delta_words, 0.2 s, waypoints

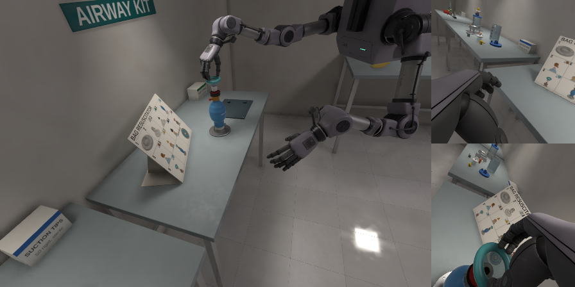R -53 324 991, -1 100 0, -72 -1 -69, 47, tips 15 16 124, 23 78 125, 5 78 125, -11 40 66, -27 37 60. L 189 520 614, -59 64 49, 63 -1 78, 96, tips 15 26 117, 27 -119 116, 5 -119 117, -17 -119 114, -42 -113 95. Base. Camera 654, -7 60 80, 99 12 0

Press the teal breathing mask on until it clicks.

R right 5 down 16 away 1 tipright 1 open 1t500500500i500500500m500500501r500501500l500500500 L right 1 down 1 tipaway 0t500500500i500500500r500500500l500499500 B500500500
